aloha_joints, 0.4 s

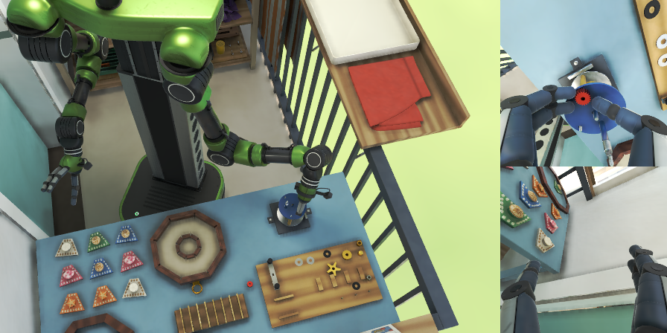R joints -10 -45 138 7 -49 12, 391 -169 153, 99 7 -15, 16 -26 95, 126, tips 0 -75 146, 12 74 147, -12 74 147. L joints 88 10 108 44 -112 107, 165 637 105, 0 0 -100, 100 -8 0, 21, tips 0 19 129, 12 -19 131, -12 -19 131. Torso joints 683. Base. Camera 851 584 1674, -44 -9 -89, -27 96 3
[1.539, 0.170, 1.880, 0.772, -1.962, 1.862, 0.17, 0.000, 0.019, 0.129, 0.012, -0.019, 0.131, -0.012, -0.019, 0.131, -0.179, -0.791, 2.403, 0.127, -0.860, 0.207, 1.00, 0.000, -0.075, 0.146, 0.012, 0.074, 0.147, -0.012, 0.074, 0.147, 0.683, 0.000, 0.000, 0.000]

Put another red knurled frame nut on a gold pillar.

[1.551, 0.149, 2.003, 0.825, -1.959, 1.879, 0.19, 0.000, 0.021, 0.130, 0.012, -0.020, 0.131, -0.012, -0.019, 0.131, -0.178, -0.791, 2.402, 0.129, -0.860, 0.205, 1.00, 0.000, -0.075, 0.146, 0.012, 0.074, 0.147, -0.012, 0.074, 0.147, 0.683, 0.000, 0.000, 0.000]
